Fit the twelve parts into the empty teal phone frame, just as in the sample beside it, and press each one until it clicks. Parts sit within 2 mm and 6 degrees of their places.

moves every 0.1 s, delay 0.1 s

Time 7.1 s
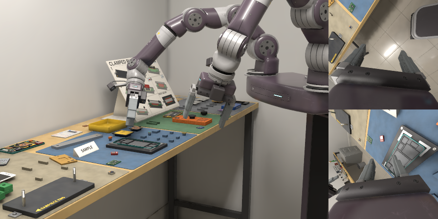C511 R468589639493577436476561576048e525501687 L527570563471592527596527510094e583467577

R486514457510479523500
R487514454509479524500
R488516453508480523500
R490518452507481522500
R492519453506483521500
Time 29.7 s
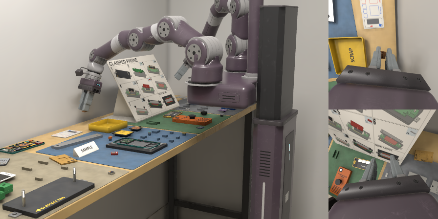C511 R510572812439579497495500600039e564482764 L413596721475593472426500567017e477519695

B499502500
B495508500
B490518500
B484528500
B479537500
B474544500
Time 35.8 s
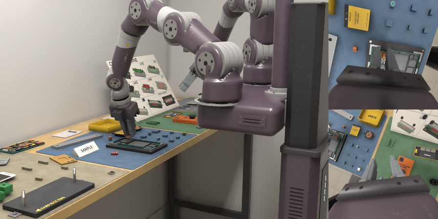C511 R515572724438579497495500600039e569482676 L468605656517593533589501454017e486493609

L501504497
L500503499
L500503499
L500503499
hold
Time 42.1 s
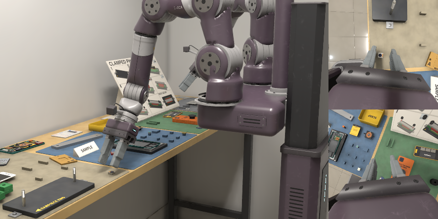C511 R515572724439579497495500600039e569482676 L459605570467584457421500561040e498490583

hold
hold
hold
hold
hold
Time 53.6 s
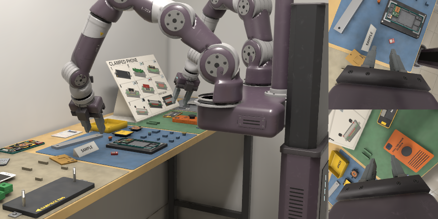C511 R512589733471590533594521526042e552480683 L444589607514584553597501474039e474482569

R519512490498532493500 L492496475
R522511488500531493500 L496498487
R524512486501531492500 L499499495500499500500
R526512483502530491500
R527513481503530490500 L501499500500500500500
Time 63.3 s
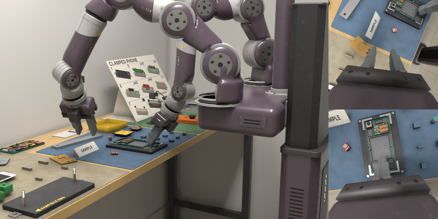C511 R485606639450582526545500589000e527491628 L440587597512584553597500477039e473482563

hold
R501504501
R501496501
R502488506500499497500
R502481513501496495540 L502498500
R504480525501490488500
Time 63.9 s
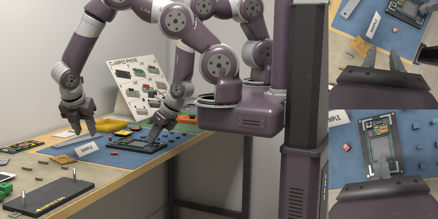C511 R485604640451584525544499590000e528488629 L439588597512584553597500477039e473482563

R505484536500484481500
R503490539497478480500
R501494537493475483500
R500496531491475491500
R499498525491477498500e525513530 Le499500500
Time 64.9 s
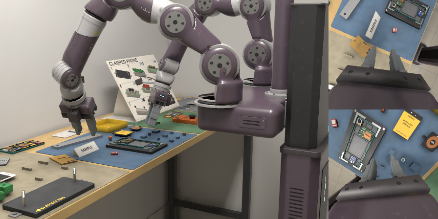C511 R483597671467593482470508595040e539488664 L440587596512584553597500477039e473482563

R497509529500484516500
R499510519501490510500
R499507508501496505500
R500502502
hold
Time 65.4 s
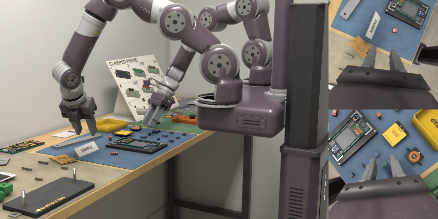C511 R481602683453583470446500584040e543500674 L440587597512584553597500477039e473482563

hold
R500506499500500500500 Le496498501
R500513499500500500486
R501514499
R501509499500500500500
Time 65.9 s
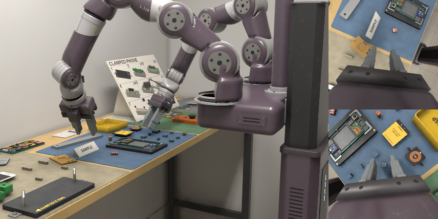C511 R481604683453583470446500584028e542502674 L440587597512584553597500477039e472481563

R501502500
hold
hold
hold
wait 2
R501499499500500500483
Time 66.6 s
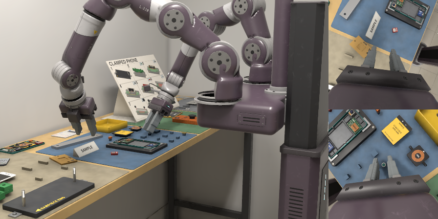C511 R481607683453583470446500584026e541504675 L440587597512584553597500477039e472481563

hold
hold
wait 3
R501491497500499500500
R502482492500497500500
R503477479500492500500
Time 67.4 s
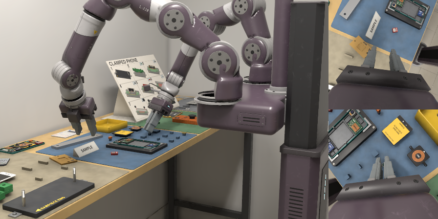C511 R481606683453583470446500584011e541503674 L440587597512584553597500477039e472481563

R505477466500488500500
R506483456500484500500
R507489450500482500500
R507496449499481500500
R507501450499481500500
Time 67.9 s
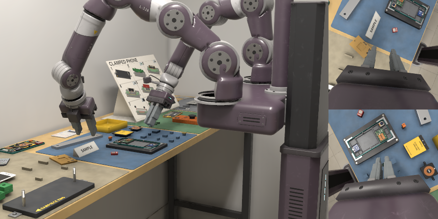C511 R483596665461583461429499570011e543494666 L440587597512584553597500477039e472481563

R507507452499482500500
R507512457499485500500
R506515469499490500500
R504515482499494500500
R503510493
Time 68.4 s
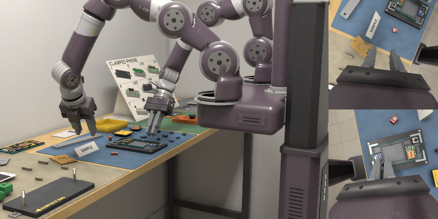C511 R486601643473583452412500548011e539496658 L440587597512584553597500477039e472481563

hold
hold
hold
R501501501500499500500
R502503502500498501500
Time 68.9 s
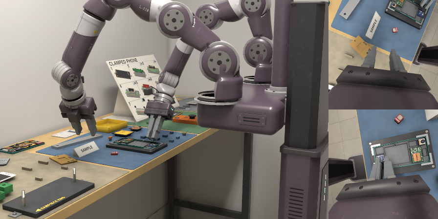C511 R487603641475583450411500546011e538498658 L440587597512584553597500477039e472481563

R502504502
R502504500
R501503500
R501503500
hold
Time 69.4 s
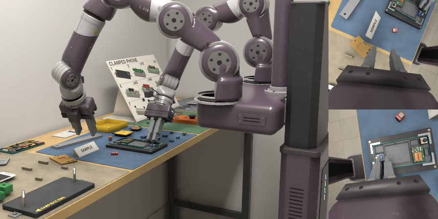C511 R487605642475583450410500545011e538500658 L440587597512584553597500477039e472481563

hold
R501500500501500500504
hold
R501499500500500500500
R501494500
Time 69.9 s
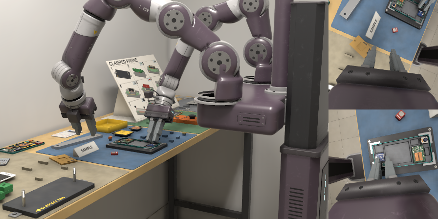C511 R487606642475583450411500545015e538500658 L440587597512584553597500477039e472481563

R501490500
R501492500
R501496500
R500498500
hold
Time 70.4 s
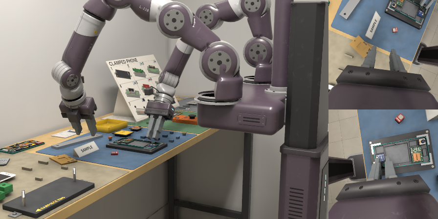C511 R487603642475583450411500545015e538498658 L440587597512584553597500477039e472481563

hold
R501499500500500500485
hold
hold
hold
R501500500
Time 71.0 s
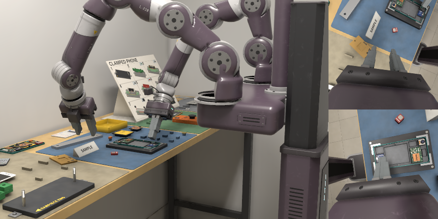C511 R487603642475583450411500545000e538498658 L440587597512584553597500477039e472481563

R501503500
R501507500
R501508500
R502508500
R501510500
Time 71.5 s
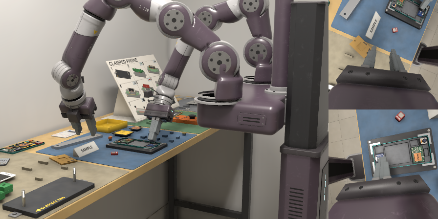C511 R487605642475583450410500545000e537500658 L440587597512584553597500477039e472481563

R501512500
R501513500e493507502 Le500501499
hold
hold
hold
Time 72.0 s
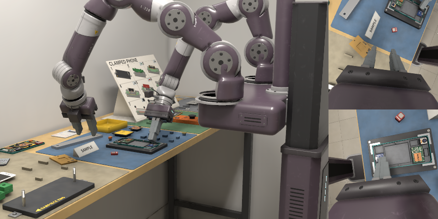C511 R487605642474582449410499544000e536500659 L440587596512584553597501477039e472481563

R501504500
R501496501
R497488502
R491481505500500500540
R480479511
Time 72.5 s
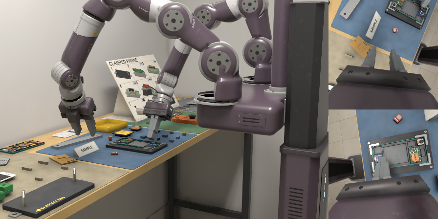C511 R486603642475583450411500545000e537498659 L439588597513584553597500477039e472481563

R467482517
R459488521
R456493523499501501500
R456497524
R458500523
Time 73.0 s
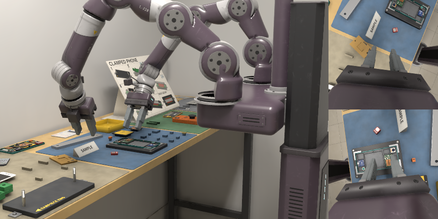C511 R466596652475582449411501545040e528499663 L439588597512584553597500477039e472481563

R458504522499501501500
R461508521
R471512516
R482512510
R492508504
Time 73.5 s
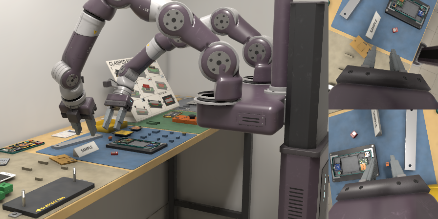C511 R447600661475582448411501545040e517514669 L439588597512584553597500477039e472481563

hold
hold
R501499500500501501500
hold
hold
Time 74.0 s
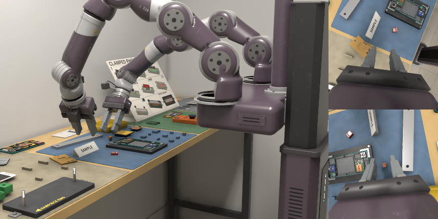C511 R446601662473582449411500546040e515517670 L440587597512584553597500477039e472481563

R502506500500499500500
R503513500500498500486
R503513500
R501507501
R501502501
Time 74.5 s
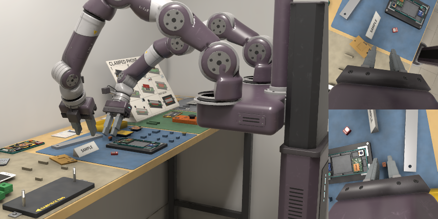C511 R446606662474582448411500545026e515520670 L440587597512584553597500477039e472481563

hold
hold
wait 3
R501499499500500500482
hold
R501499500
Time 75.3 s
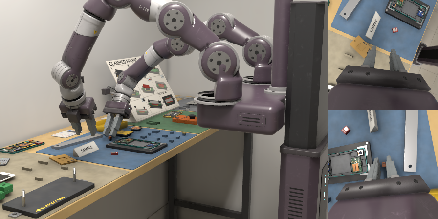C511 R446606662474582448411500545009e515521670 L440587597512584553597500477039e472481563

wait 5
R502499500
hold
hold
hold
R502491496501503499500
R503483492501508496500
R504479483502516492500
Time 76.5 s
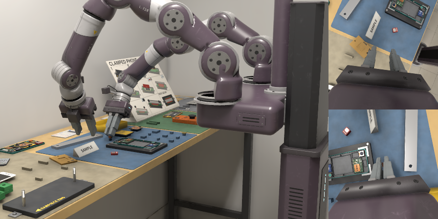C511 R446604661474582450412501548009e515519670 L440588597512584553597500477039e472481563

R506482476504523489500
R511487474505528489500
R515491475505530489500
R519494478505531491500
R522495480506531493500
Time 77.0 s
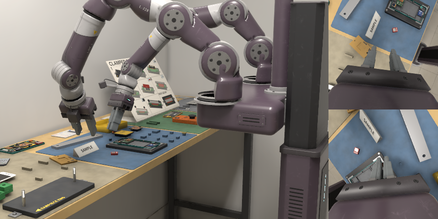C511 R451597649470590469443509582009e519501658 L440587596512584553597500477039e472481563

R526497484506530495500
R528497487506529498500
R528499491505527500500
R528500494505525502500
R530501496505525504500
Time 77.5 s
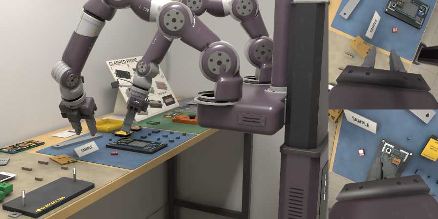C511 R465596642464593496492502600009e524486645 L440587596512584553597500477039e472481563

R537503498505526507500
R544505503505527510500
R546508505504526513500
R541511505503522513500e503516477
R528513504502514509500e495518482
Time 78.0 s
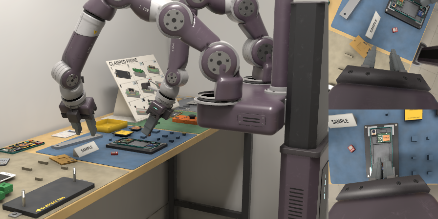C511 R484599642452585520537499593009e525481634 L440587596512584553597500477039e472481563

R516512503501507505500
R507507502501503502500
hold
hold
hold
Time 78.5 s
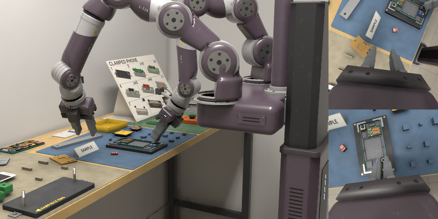C511 R490603643449582527546500589009e523487629 L440588597512584553597500477039e472481563

R501501499499499500500
R500503499
R500504499500499501500
R501503500
R501503500
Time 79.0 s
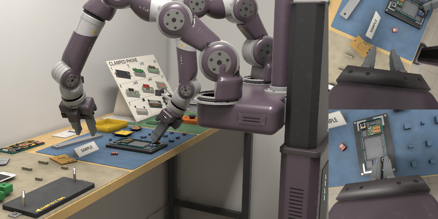C511 R489604643448581526545501589009e523488629 L440587597512584553597500477039e472481563

R501503500
hold
hold
hold
R502499501500500500504
hold
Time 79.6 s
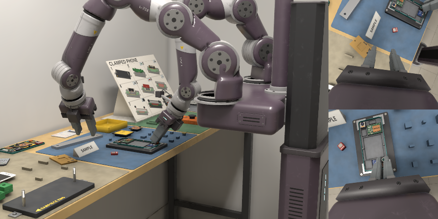C511 R489605643448581526545501589009e522489628 L440587597512584553597500477039e472481563

R501497500
R501492500
R501491501
R500494501
R500497501
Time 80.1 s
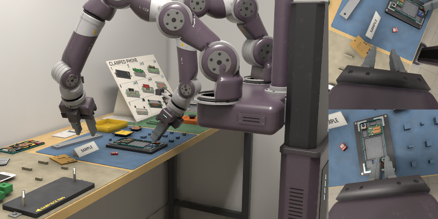C511 R489603643448581526545500589013e523487629 L440587597512584553597500477039e472481563

hold
hold
R501500500500500500487
hold
hold
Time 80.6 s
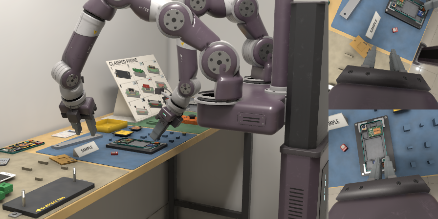C511 R489603643448581526545500589000e523487629 L440587597512584553597500477039e472481563

R501499501
hold
R501503500
R502508500
R501509500
R501508501
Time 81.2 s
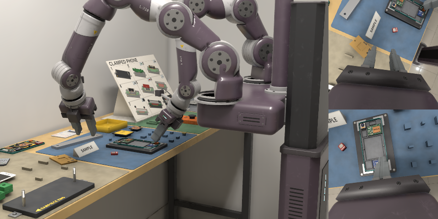C511 R489605643448581526545500589000e523488629 L440587597512584553597500477039e472481563

R501510501
R501512501
R501513501
hold
R499500501500500500510
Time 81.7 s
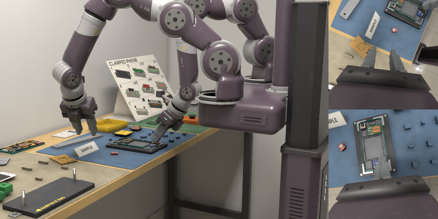C511 R489605643446580526545501589000e522490628 L440587596512584553597501477039e472481563

R499500501500500500505
hold
hold
hold
R502500500
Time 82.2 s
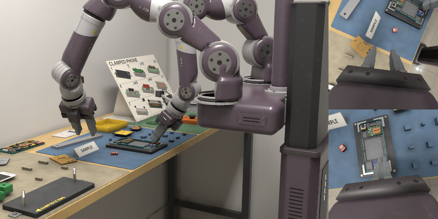C511 R489605643446580527545500589000e522490628 L440587597512584553597500477039e472481563

R502494500
R502487500
R501479500
R501476500
R501484500
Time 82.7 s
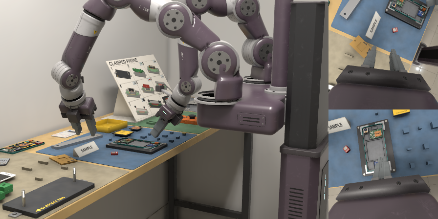C511 R489599643446580526545501589000e525485629 L440587597512584553597500477039e472481563

hold
R500499501
hold
hold
R502499500 B500496500
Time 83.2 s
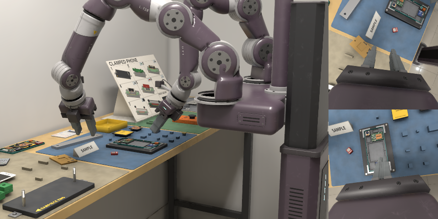C511 R489596643447580527545500589000e527481629 L440587597512584553597500477039e472481563

B501490500
B502482500
L502499503 B503474500
B503466500
B504460500
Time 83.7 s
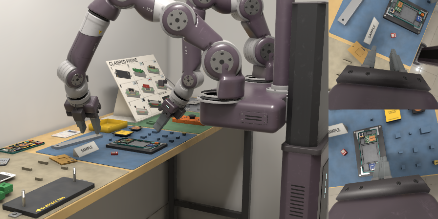C511 R492596651447580527545500589000e529481636 L443588604512584553597500477039e474481569

B504454500
B505448500
B505443500
B506438501
B507433501
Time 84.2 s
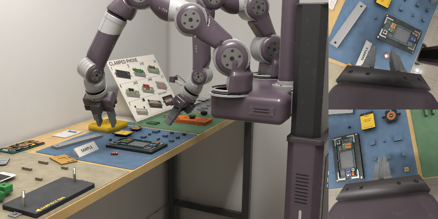C511 R502596675447580527545500589000e539481659 L453588629512584553597500477039e484481592

B507431500
B507428500
B507427500
B507425500
B507425500
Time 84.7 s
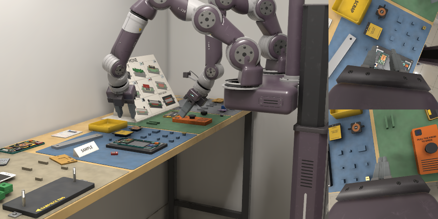C511 R516596710446580526545500589000e552481693 L467588663512584553597500477039e497481626

B507426500
B507428500
B507430501
B507433501
B506436500
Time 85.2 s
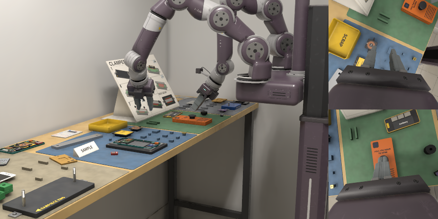C511 R530596745446580526545501589000e567481728 L481588698512584553597500477039e512481661

B505441500
B505447500
B505452500
B504458500
B503465500
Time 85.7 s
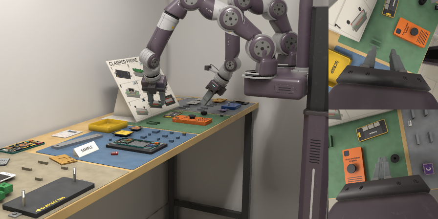C511 R541596772446580526545501589000e578481756 L492587725512584553597500477039e523481689

B503472500
B502480500
B501487500
hold
hold
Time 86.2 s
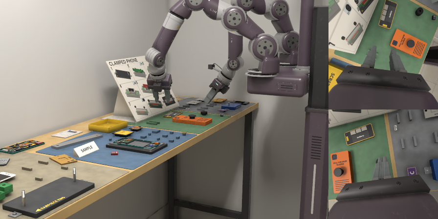C511 R545596783446580526545501589000e583481768 L496587736512584553597500477039e528481702

hold
R509501499502496496500 B500500500
R517502501504492491540
R521502504505486484500
R521503506505480479500
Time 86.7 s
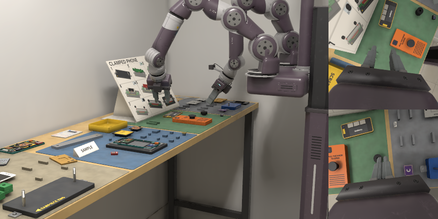C511 R549597782452584526537493593021e583480769 L496588736512584553597500477039e528481702

R520503506504476478500
R519503503502474479500
R518503500498472481500
R517503497496471483500
R515502495493471486500
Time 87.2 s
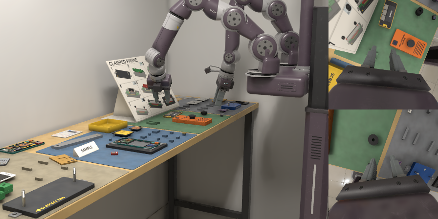C511 R559599784476596513487484598040e583475777 L496588736512584553597500477039e528481702

R512502493491472489500
R510501493491474492500e538512513 Le499500500
R509500493491476495500e531513510 Le499499500
R506500490489476498500e519512509 Le499500501
R503501488487473500500
